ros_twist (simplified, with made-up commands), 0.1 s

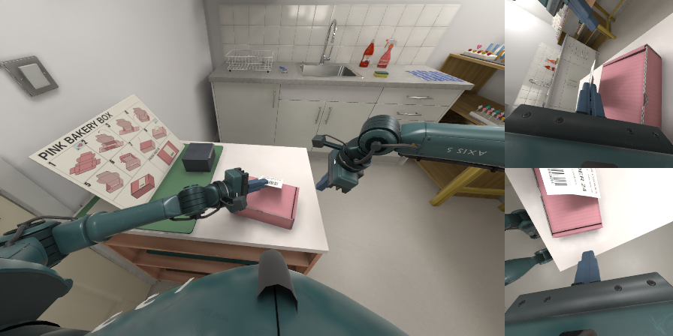R 451 -160 157, 18 22 -96, 97 -19 14, 0. L 453 9 148, 59 -76 -28, -37 6 -93, 0. Base. Head 6 43. Camera 112 8 533, 72 7 -69, 10 -100 0

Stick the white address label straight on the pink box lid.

right_twist: {linear: {x: 0.000, y: 0.000, z: 0.000}, angular: {x: 0.00, y: 0.00, z: 0.00}}
right_gripper: {position: 0.000}
left_twist: {linear: {x: -0.006, y: -0.009, z: -0.021}, angular: {x: -0.01, y: -0.12, z: -0.05}}
left_gripper: {position: 0.000}
cmd_vel: {linear: {x: 0.000, y: 0.000}, angular: {z: 0.00}}
head: {pan: 0.00, tilt: 0.00}
